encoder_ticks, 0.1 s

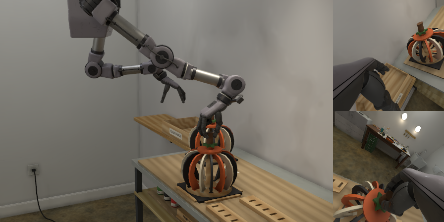R joints 45 2 28 -8 -109 167, 495 -344 249, 0 -1 -100, -98 -20 0, 20, tips 16 30 124, 22 64 126, 5 67 125, -12 43 56, -28 40 50. L joints -20 14 117 8 -59 7, 372 324 259, 0 0 -100, -100 0 0, 96, tips 15 12 123, 26 -105 124, 5 -106 125, -16 -106 122, -40 -102 103. Torso joints 789. Base. Camera 280 -1943 697, 2 98 -21, 100 -3 0
2565,2070,2367,1961,804,3943,20,16,30,124,22,64,126,5,67,125,-12,43,56,-28,40,50,1817,2202,3379,2145,1375,2129,96,15,12,123,26,-105,124,5,-106,125,-16,-106,122,-40,-102,103,789,0,0,2048

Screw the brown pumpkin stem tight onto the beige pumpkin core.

2530,2053,2420,1892,800,3838,6,17,30,124,22,63,126,5,66,125,-12,43,55,-28,40,50,1817,2203,3379,2145,1374,2129,96,15,12,123,26,-105,124,5,-106,125,-16,-106,122,-40,-102,103,789,0,0,2048
